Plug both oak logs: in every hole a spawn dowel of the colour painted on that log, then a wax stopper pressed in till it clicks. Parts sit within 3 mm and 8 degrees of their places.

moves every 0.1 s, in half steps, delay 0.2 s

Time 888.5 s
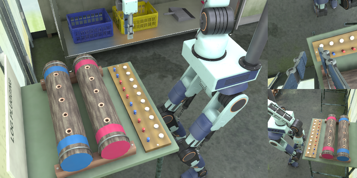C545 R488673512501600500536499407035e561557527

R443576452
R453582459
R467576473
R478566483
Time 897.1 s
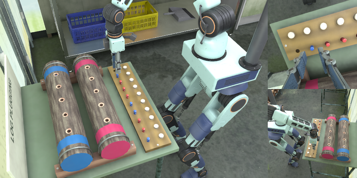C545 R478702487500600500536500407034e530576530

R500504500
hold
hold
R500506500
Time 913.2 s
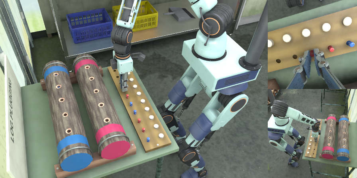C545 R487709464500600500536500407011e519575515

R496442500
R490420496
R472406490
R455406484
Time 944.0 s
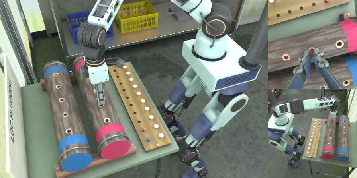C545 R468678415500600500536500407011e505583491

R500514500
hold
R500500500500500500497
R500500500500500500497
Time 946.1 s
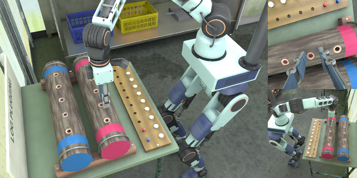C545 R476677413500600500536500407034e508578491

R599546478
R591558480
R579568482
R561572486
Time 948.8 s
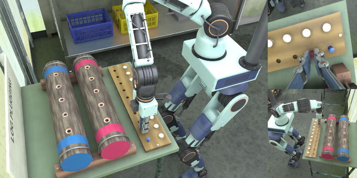C545 R510709406500600500536500407011e501587478

R488420496
R471408493
R453404487
R437414483
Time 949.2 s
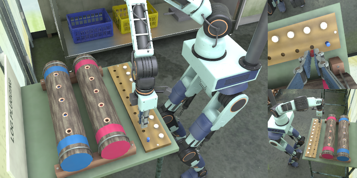C545 R508695406500600500536500407011e506580483

R422424478
R410440477
R408454475
R415478479
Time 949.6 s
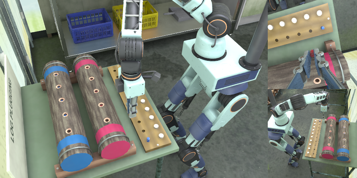C545 R493677402501600500536500407011e506579484

R430498482
R456514488
R482520494
R496514500
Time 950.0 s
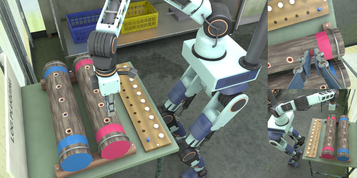C545 R476673397501600501536500407011e502585478

hold
hold
hold
R499504498
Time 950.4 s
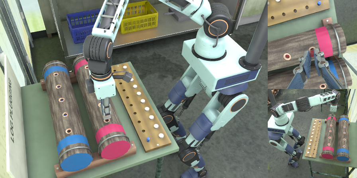C545 R475676397500600500536500407011e502585478

R499510498
R500516500
R500516500
R500518500
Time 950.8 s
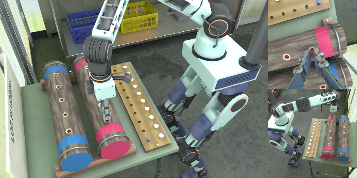C545 R475678397500600500536500407011e502586478

R502518499
R500514500
hold
hold
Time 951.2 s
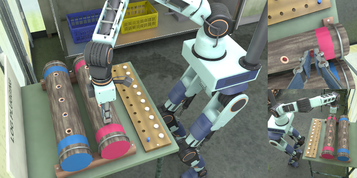C545 R475681397500600500536500407011e501587478

R500498500500500500510
hold
R500500500
hold
R500498500500500500513
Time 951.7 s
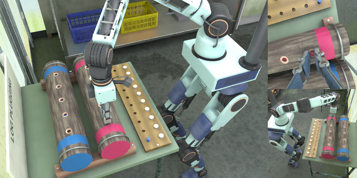C545 R475681397500600500536500407021e501587478

R503488501
R509476501
R536476498e510484509
R567486494
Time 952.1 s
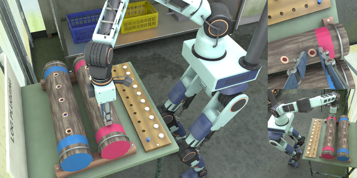C545 R475679397500600500536500407034e502586478

R588508494
R597528494
R597544494
R590552493
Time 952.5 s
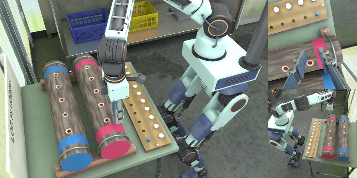C545 R491679396500600500536500407034e505581479

R579564493
R566574497
R542572498
R523564499
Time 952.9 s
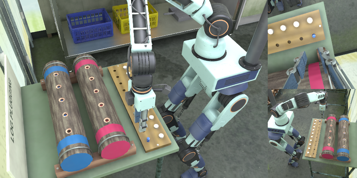C545 R510691395500600501536501407034e505582472

R511546500
R502528499
R500512500
hold
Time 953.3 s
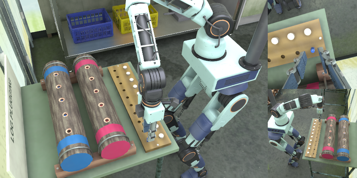C545 R514704395500600501536500407034e502586468

R500500500
hold
R500502500
R500508500e491516504
R500516500e484526504
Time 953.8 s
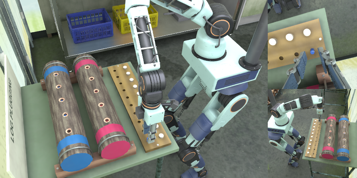C545 R514705395500600500536500407034e502587468

R497516499e486524504
R500514500500500500474e488522503
R500512500e492516501
R500512500
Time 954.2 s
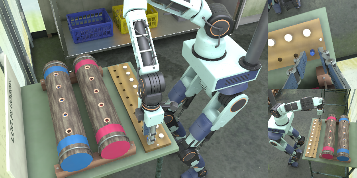C545 R514708395500600500536500407034e499592469

hold
hold
R500490500
R500474500500500500497
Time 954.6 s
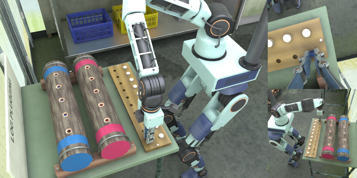C545 R514709395500600500536500407011e499593468

R497450499500500500497
R493430499
R482416499
R472408496
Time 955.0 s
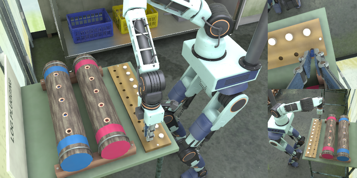C545 R514701395500600500536500407011e501588472

R454414493
R438424491
R424438488
R412450487
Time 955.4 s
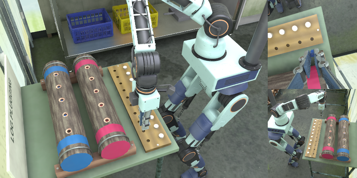C545 R506682393500600500536500407011e504582477

R406464487e486522493
R403474486
R401482485
R399488486
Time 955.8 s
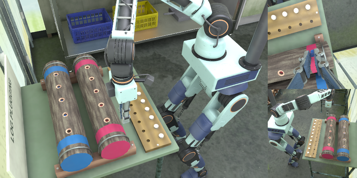C545 R487672391501600500536500407011e502586475

R400496487
R404500488
R424502488e479562474
R448504489e467598488
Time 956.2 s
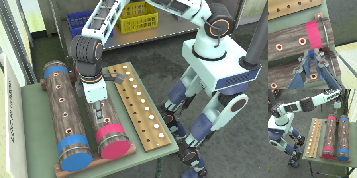C545 R465670388502600501536500407011e499594467

R469506498e472588496
Re487546501
R498500501
hold
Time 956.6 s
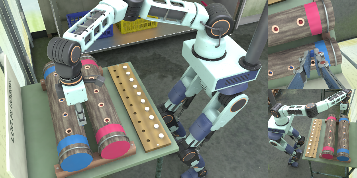C545 R455671386501600500536500407011e493609465

hold
hold
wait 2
R496500502498502501500
hold
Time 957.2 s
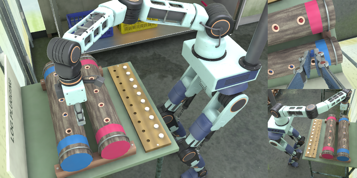C545 R455671386500600500536500407011e493610465

hold
hold
R497482503e506480498
R497478503500502500500
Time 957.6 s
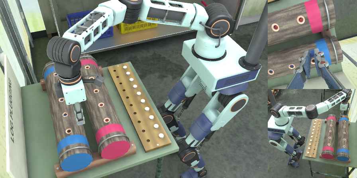C545 R454671386500600500535500406011e493610465

hold
hold
hold
hold
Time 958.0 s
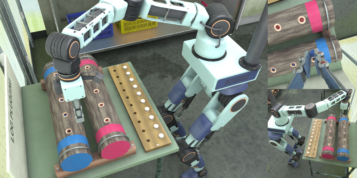C545 R454668387500600500534500406011e494607465

R500506500
R500514500e500496500
R500518500e501494502
R500518500e501496502
